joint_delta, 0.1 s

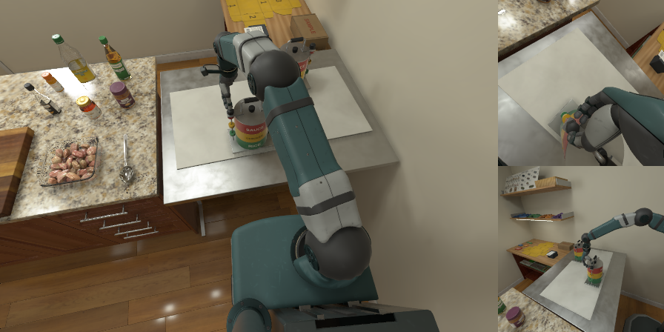R joints -17 61 58 60 7, 638 198 240, -59 -11 -80, 79 14 -60, 26, tips 15 27 124, 24 67 125, 7 67 125. Torso joints 881. Base. Head -4 62. Camera 4 168 934, 46 -3 -88, -7 -100 0

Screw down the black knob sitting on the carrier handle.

R481510480510239501t500500500i500500500m500500500 B500500500
